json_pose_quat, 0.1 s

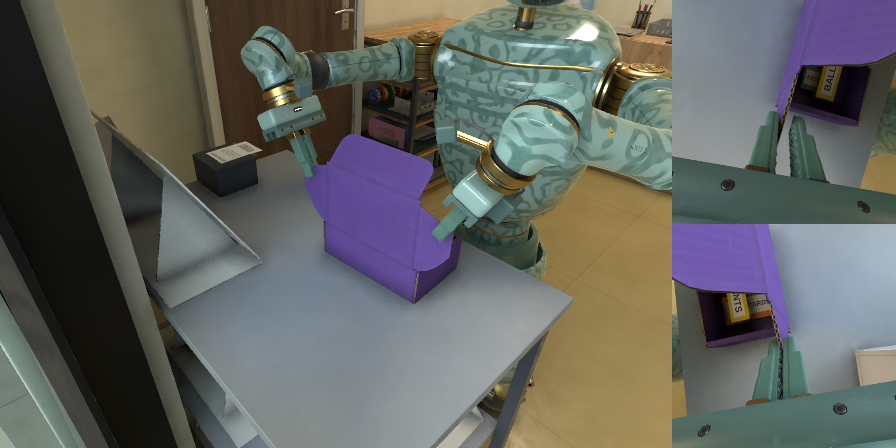R 636 -141 171, 1 47 -88, 100 -4 -1, 2. L 643 138 172, -1 -47 -88, -100 -3 2, 12. Base. Camera 1149 375 534, -62 -55 -55, -67 75 0
{"right": {"position": [0.636, -0.141, 0.171], "rotation": [0.172, -0.701, -0.671, -0.172], "gripper": 0.002}, "left": {"position": [0.643, 0.138, 0.172], "rotation": [0.178, 0.697, -0.675, 0.166], "gripper": 0.012}, "base": [0.000, 0.000, 0.000]}

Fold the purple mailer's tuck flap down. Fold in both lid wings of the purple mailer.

{"right": {"position": [0.636, -0.141, 0.172], "rotation": [0.173, -0.701, -0.670, -0.173], "gripper": 0.000}, "left": {"position": [0.643, 0.138, 0.171], "rotation": [0.177, 0.696, -0.676, 0.167], "gripper": 0.000}}
